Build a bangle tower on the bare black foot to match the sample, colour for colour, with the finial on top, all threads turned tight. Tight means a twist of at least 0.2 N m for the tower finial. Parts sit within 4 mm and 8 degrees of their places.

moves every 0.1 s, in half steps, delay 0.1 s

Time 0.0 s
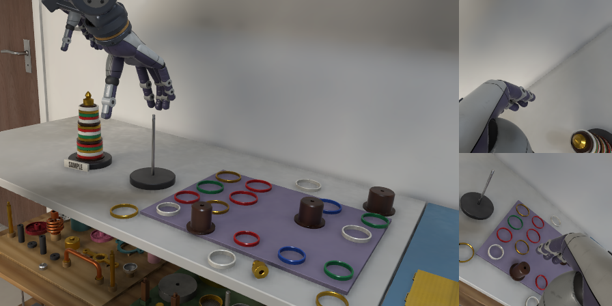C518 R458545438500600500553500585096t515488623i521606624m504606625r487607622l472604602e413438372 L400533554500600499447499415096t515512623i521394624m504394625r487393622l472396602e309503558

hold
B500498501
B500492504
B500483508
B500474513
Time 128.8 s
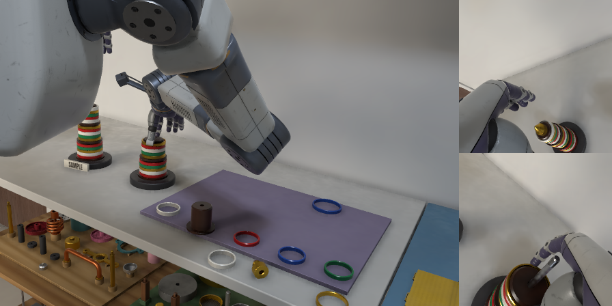C518 R455588527481597514517490598082t515509610i521582625m504631618r485628612l467615594e513554432 L416533532500600500486500401096t515512623i521394624m504394625r487393622l472396602e338504475

Ri500513499
Rt500499500
Rt500499500i500499500
Rt500500501i500496501
Rt500501500
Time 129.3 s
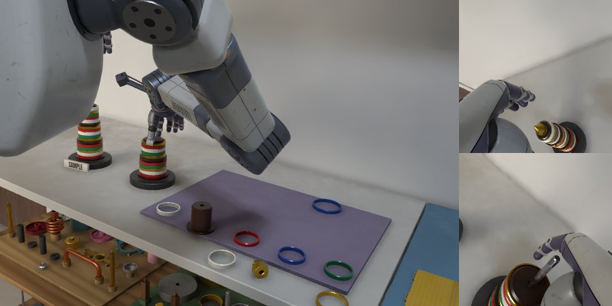C518 R455588527481597514517490598088t515509610i521593625m504631618r485628612l467615594e513554432 L416533532500600500486500401096t515512623i521394624m504394625r487393622l472396602e338504475

Rt500501500
Ri500499500
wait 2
R514498497e516492497
R532494497
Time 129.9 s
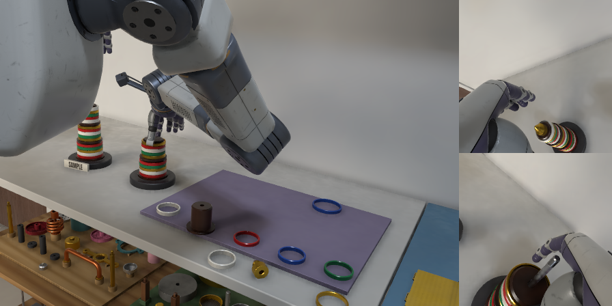C518 R455588527481597514517490598086t515509610i521590625m504631618r485628612l467615594e514554432 L416533532500600500486500401096t515512623i521394624m504394625r487393622l472396602e338504475

R556488497
R571482496
R571476496i500501500
R560472497
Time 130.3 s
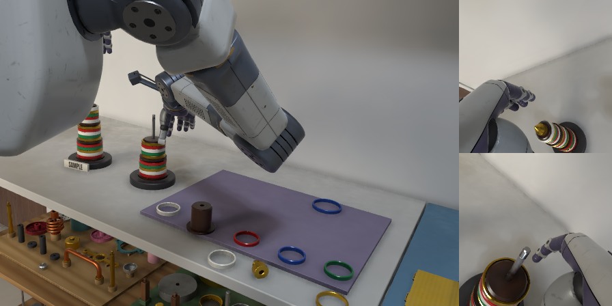C518 R466585526481597514517489598086t515509610i521590625m504631618r485628612l467615594e522551428 L416533532500600500486500401096t515512623i521394624m504394625r487393622l472396602e338504475

R542476498
R526482500
R514490499
hold
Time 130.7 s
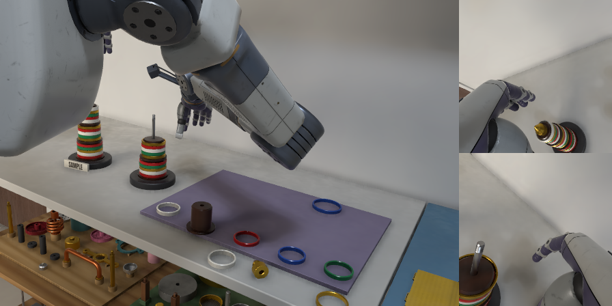C518 R474581526481597514517489598086t515509610i521590625m504631618r485628612l467615594e526549427 L416533532500600500486500401096t515512623i521394624m504394625r487393622l472396602e338504475

hold
hold
Rt500502499i495497496m499473507r501475509l502482510
Rt501508496i495488482m500427491r503429497l508444507
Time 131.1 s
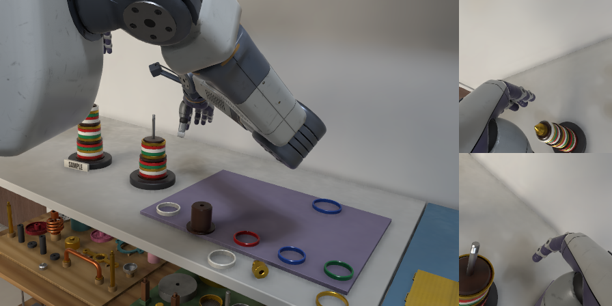C518 R475581525481597514517489598082t515510610i520589625m504625621r485622615l467611597e527549426 L416533532500600500486500401096t515512623i521394624m504394625r487393622l472396602e338504475

Ri496488483m502419454r505417460l512427479
Rt501507497i499494494m503448450r504446445l509448454
Rt500509498i499496505l504481460
Rt500499500i500499498m500498493r500499487l500499483
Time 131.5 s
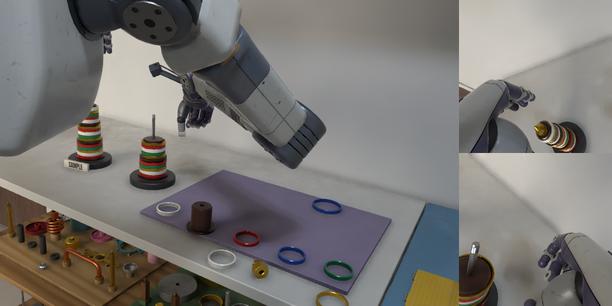C518 R475581525481597514517489598025t516520606i516577613m506544576r490540569l479538564e527549426 L416533532500600500486500401096t515512623i521394624m504394625r487393622l472396602e338504475

Rm500499498r500500498l500500496
Rt501496500r500500499l500500499
Rt500499500m500500499
hold
Ri505493504m500497504r500498505l501499505
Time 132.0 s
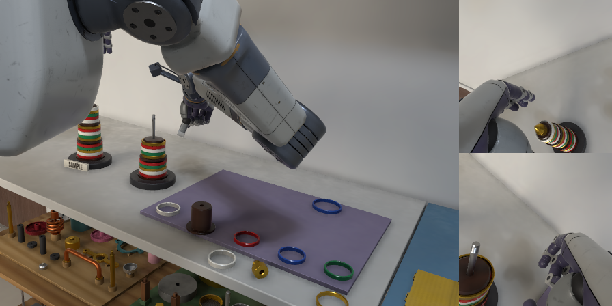C518 R475581525481597514517489598027t516517607i516577608m506543574r490540566l479539560e527549426 L416533532500600500486500401096t515512623i521394624m504394625r487393622l472396602e338504475

Rm500503509r499502509l501502508
Ri504493504m499504510r498502510l499501508
Ri501493503m499505510r498503510l498502508
Ri500494503m499506510r499504510l498503508
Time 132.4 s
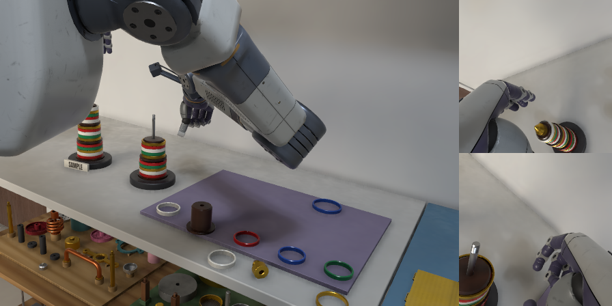C518 R474581525481597514517489598024t516517607i521568613m505546586r488541578l478540570e527549426 L416533532500600500486500401096t515512623i521394624m504394625r487393622l472396602e338504475

Ri499497503m500507510r500505510l499504508
Ri500501503m500508509r500506509l499505508
Ri500503503m500509509r500507509l500506508
Ri500504503m500510509r500508509l500507507
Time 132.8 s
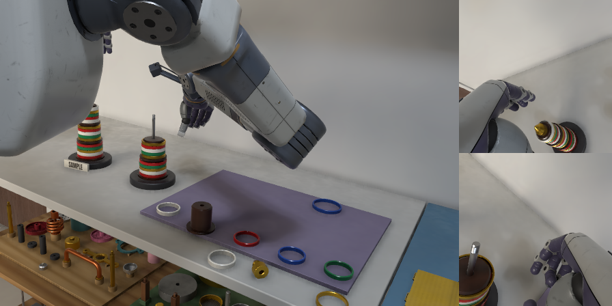C518 R475581525481597514517489598029t516517607i521567617m505556598r488548590l477545581e527549426 L416533532500600500486500401096t515512623i521394624m504394625r487393622l472396602e338504475

Ri500504503m500511508r500509508l500508507
Ri500504503m500512507r500510508l500508507
Ri500504503m500512506r500511507l499509506
Ri500504503m500513506r500512507l499510505
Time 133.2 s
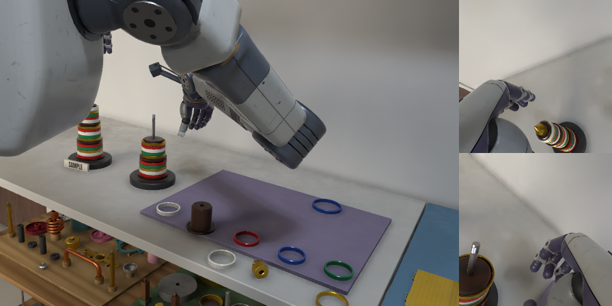C518 R475581525481597514517489598039t516517607i521572622m505570608r488561601l476556590e527549426 L416533532500600500486500401096t515512623i521394624m504394625r487393622l472396602e338504475

R500500496i500503502
R506504476502496500500i500504502m500510503r499509504l499508503
R512510451504492498500i500504501m500510502r499509503l499508503
R523518420508486499500i500504501m500510502r499510503l499508502
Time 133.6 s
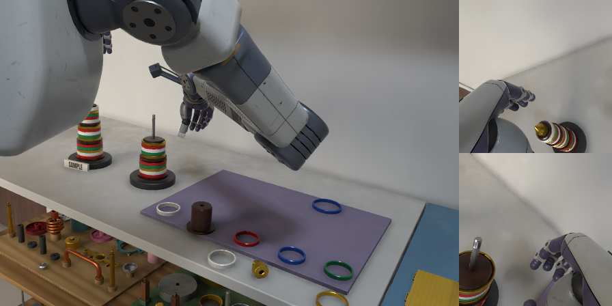C518 R475582521481597514515488598048t516517607i521578624m505584613r488573608l475567594e529549423 L416533533500600499486500401096t515512623i521394624m504394625r487393622l472396602e338504475

R529520398510480499500i500504501m499511501r500510502l499508502e573492404
R532522384512478497500m499510501r500510502l499508501e578480390
R530522382512478497500m500508501r500510501l499506501e574470388
R530526382512478499500m500505501r500508501l500504501
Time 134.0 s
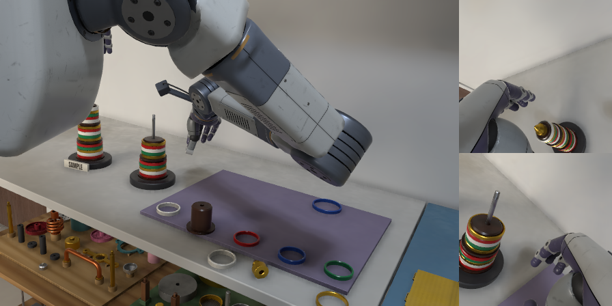C518 R481586500481596520501480598056t516517607i521581625m504597615r487586610l474576596e543547402 L416533532500600500486500401096t515512623i521394624m504394625r487393622l472396602e338504475

R532524382510478499500m500504502r500506501l500503502
R532524382510478497500m500504502r500504502
R530524384510478497500m500504502r500503502l500503501
R528522392510480499500m500504501r500503502l500503501
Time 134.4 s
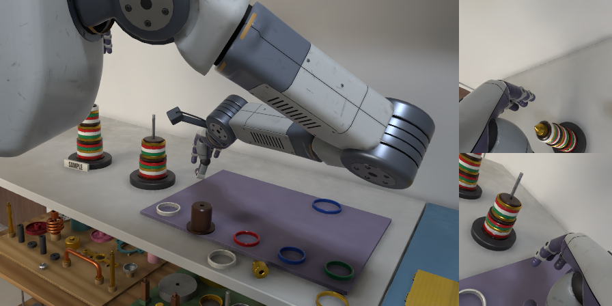C518 R488590478480595525486472595059t516517607i521581625m504602617r487593612l474580598e554536381 L416533532500600500486500401096t515512623i521394624m504394625r487393622l472396602e338504475

R525520400508482499500m500504501r500503501l500503501
R519516423506486499500m500504501r500504501l500503501
R513512447504490498500m500503501r499504501l500503501
R506506474502494500500m500503501
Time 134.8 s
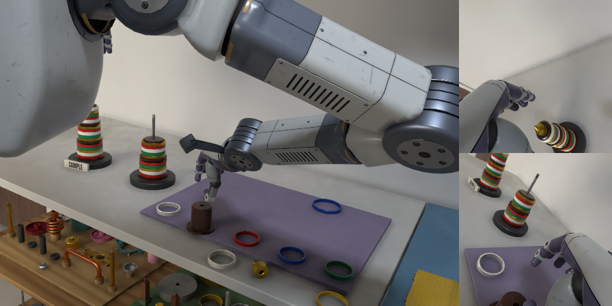C518 R491593462478594527476468592062t516517607i521581625m504607619r487598614l473584600e558525368 L416533532500600500486500401096t515512623i521394624m504394625r487393622l472396602e338504475

Rm500504501r500503501l499503501
R502502500r500503501
Rm500504501r500503501l499503501
Rm500504501r500504501l500503501
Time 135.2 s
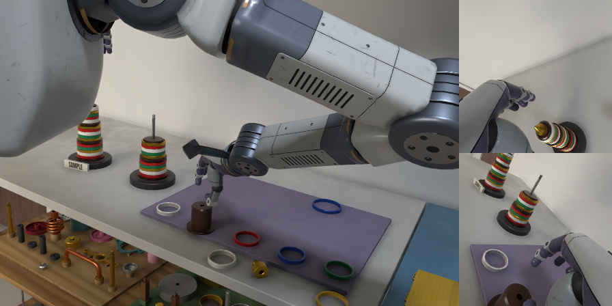C518 R492594461477594527475467591064t516517607i521581625m504611620r487601615l473587601e558524367 L416533532500600500486500401096t515512623i521394624m504394625r487393622l472396602e338504475

R500508500m500504500r500504501l500503501
R502522500m500504500r500504501l500503500
R502540500m500504500r500504500l499503500
R500552498m500504500r500504500l499503500
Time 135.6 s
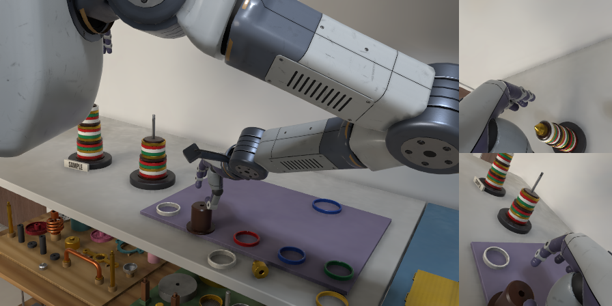C518 R492597461477594527475468591067t516517607i521581625m504618620r486607616l472592601e557527367 L416533532500600500486500401096t515512623i521394624m504394625r487393622l472396602e338504475

R500550498m500504500r500504500l500503500
R500538500m500504500r500504500l500503500
R500524500m500504500r500504500l500503500
Rm500504500r499504500l499503500
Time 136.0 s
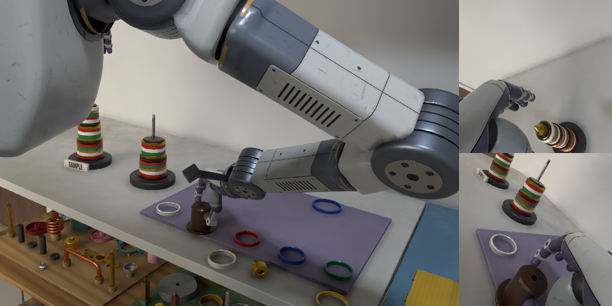C518 R492605461477594527475468591070t516517607i521581625m504623620r486613616l471596601e554534366 L416533532500600500486500401096t515512623i521394624m504394625r487393622l472396602e338504475

Rm500504499r499504500l499503500
Rm500504499r500504499l499503500
Rm500504499r500504499l500503500
Ri500492500m500504499r500504499l500503499
Ri501494501m500503499r500504499l500503499
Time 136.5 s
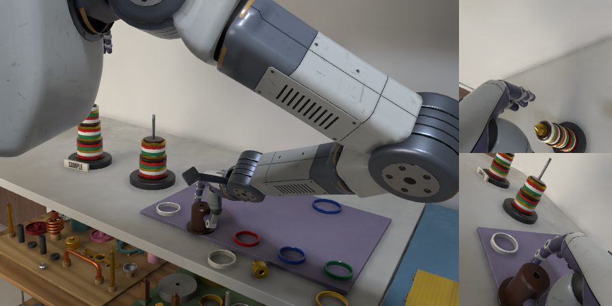C518 R492606460477594527475468591073t516517607i521581625m504629619r486619615l470600601e554534366 L416533532500600500486500401096t515512623i521394624m504394625r487393622l472396602e338504475

Ri501494501r500504499l499503499
Ri500494501r500504499
Ri500493500r500504499l499503499
Ri499492500r499504498
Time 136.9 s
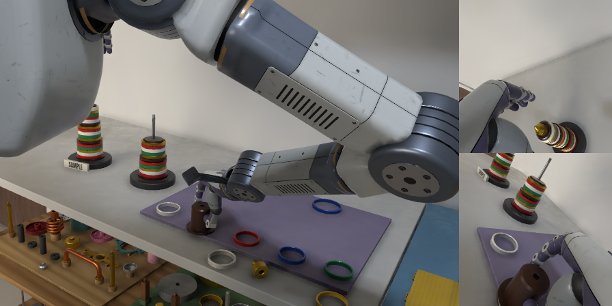C518 R492606460477594527475468591069t516517607i522572627m504631618r486625614l469604600e554534366 L416533532500600500486500401096t515512623i521394624m504394625r487393622l472396602e338504475

Ri499491499l500503499
Ri499491499l500502499
Ri500491498l500502499
Rl499502499
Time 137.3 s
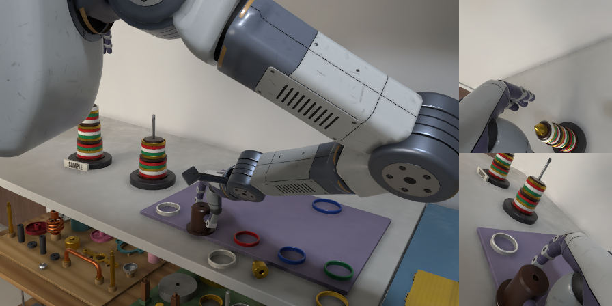C518 R492605460477594527475468591068t516517607i521569627m504631618r485628612l469607599e554534366 L416533532500600500486500401096t515512623i521394624m504394625r487393622l472396602e338504475

hold
Rl499502499
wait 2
R500482502
R495462510500502500500
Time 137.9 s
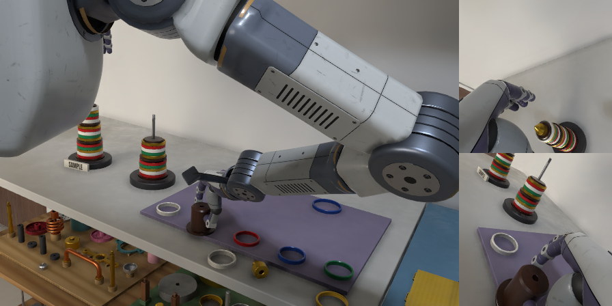C518 R492605460478594527475468591068t516516607i522569627m504631618r485628612l468610598e554534366 L416533532500600500486500401096t515512623i521394624m504394625r487393622l472396602e338504475

R483444533500508500500
R469436556500514500500e500512546
R457432573500516500500e489534559
R455430578500518500500e478548566
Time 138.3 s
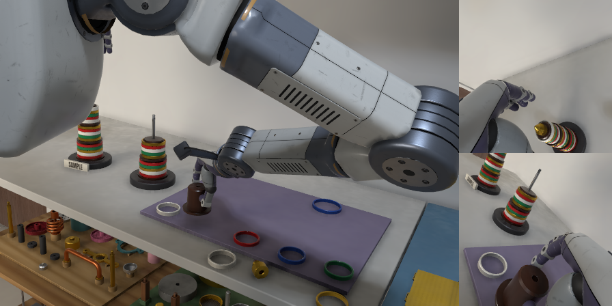C518 R487593470480594529483468593068t516516607i522568627m504631618r485628612l468610597e555534373 L416533532500600500486500401096t515512623i521394624m504394625r487393622l472396602e338504475

R453432580500518500500e468560571
R453432580502520500500e461562581
R455432580502520500500e452560588
R455432578500520500500
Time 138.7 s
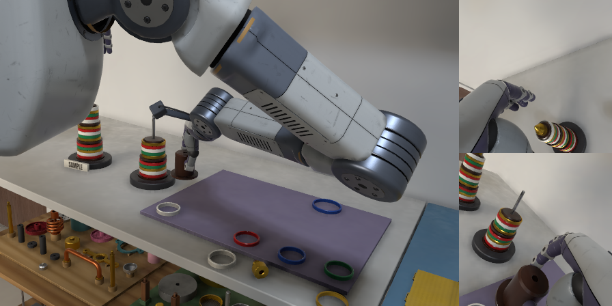C518 R479581484483593531493467594068t516516607i522568627m504631618r485628612l468610597e550543384 L416533532500600500486500401096t515512623i521394624m504394625r487393622l472396602e338504475

R455432578500518500500
R453432580500518500500
R455434580500518498500
R455434580500520498500
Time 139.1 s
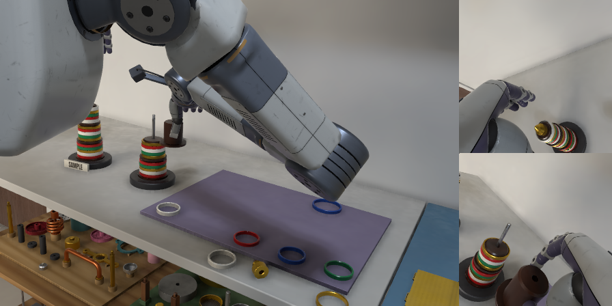C518 R470568499487594532505468595068t516516607i522568627m504631618r485628612l468610597e538552404 L416533532500600500486500401096t515512623i521394624m504394625r487393622l472396602e338504475

R452442584502518500500
R450452588502514500500e425492598
R452470586e435484583
R457484577e442484567
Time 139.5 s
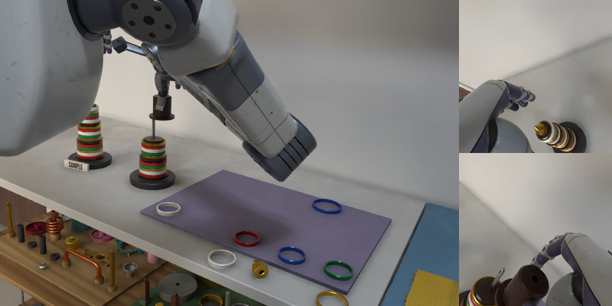C518 R460557518491594534516468593068t516516607i522568627m504631618r485628612l468610597e520553428 L416533532500600500486500401096t515512623i521394624m504394625r487393622l472396602e338504475

R467496559500502500500e456490544
R478500540
R490500519
R497500506
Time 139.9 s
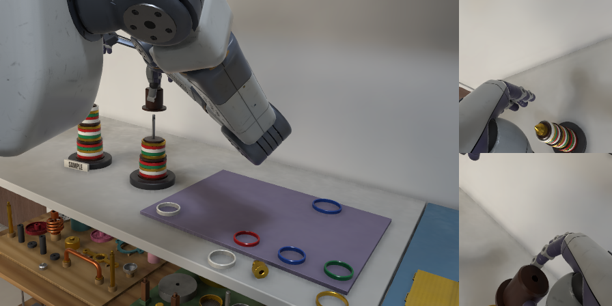C518 R455557527491594534516468593068t516516607i522568627m504631618r485628612l468610597e513551435 L416533533500600500486500401096t515512623i521394624m504394625r487393622l472396602e338504475

hold
hold
hold
R500512498
R502524496500500502500
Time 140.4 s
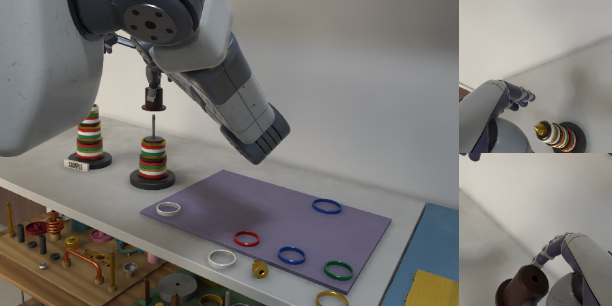C518 R455557527491594534516468593068t516516607i522568627m504631618r485628612l468610597e513551435 L416533532500600500486500401096t515512623i521394624m504394625r487393622l472396602e338504475

R502530496
R502528498
R500538500
R500554500
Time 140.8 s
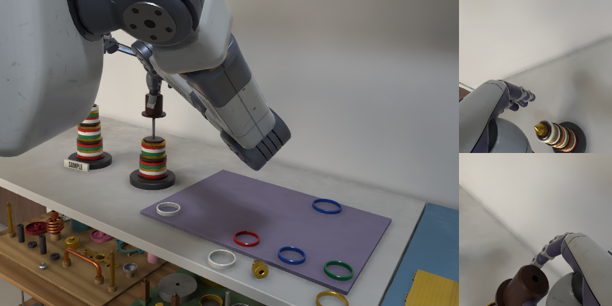C518 R455562527490594534517468593068t516516607i522568627m504631618r485628612l468610597e513554432 L416533532500600500486500401096t515512623i521394624m504394625r487393622l472396602e338504475

R500564500
R500562500l500501500
R500550500
R500534500l500502499e503504492
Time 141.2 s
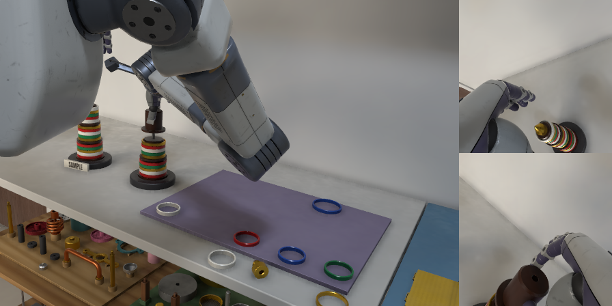C518 R455574527490594534517468593069t516516607i522568627m504631618r485628612l468611597e512558428 L416533532500600500486500401096t515512623i521394624m504394625r487393622l472396602e338504475

Rl499503498e504498498
Rl499503497
R500500500
hold
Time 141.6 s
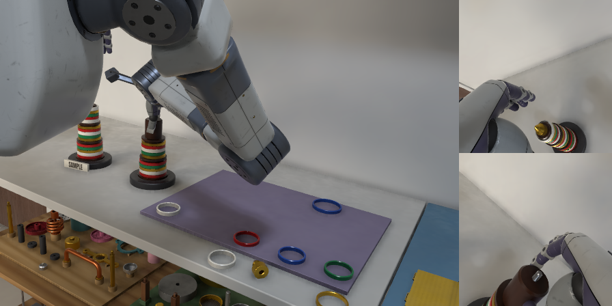C518 R455577527490594534517468593068t516516607i522568627m504631618r485628612l467613596e513558428 L416533532500600500486500401096t515512623i521394624m504394625r487393622l472396602e338504475

hold
Rt500501500i500510501l501499502
Rt500501500i499513501
Rt500499500i499513501l500500501
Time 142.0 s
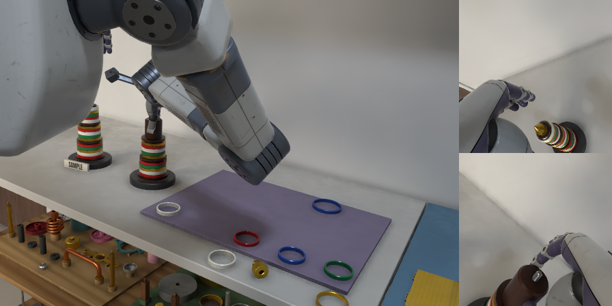C518 R455577527490594534517468593070t516516608i522573627m504631618r485628612l467614595e513558428 L416533532500600500486500401096t515512623i521394624m504394625r487393622l472396602e338504475

Rt500500499i500511500l500501499
Ri501509499
Ri501506499l499502498
Ri501502499
